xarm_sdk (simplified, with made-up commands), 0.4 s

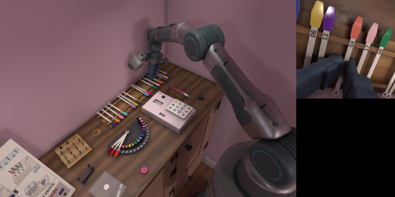R 711 -214 18, -1 23 -97, -5 97 23, 7. Camera 112 413 768, 49 -48 -73, -74 -67 -6
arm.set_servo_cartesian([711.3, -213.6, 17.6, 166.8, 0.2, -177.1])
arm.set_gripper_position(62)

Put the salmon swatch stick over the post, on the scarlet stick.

arm.set_servo_cartesian([702.8, -201.5, 73.7, 167.3, 0.3, -179.0])
arm.set_gripper_position(41)
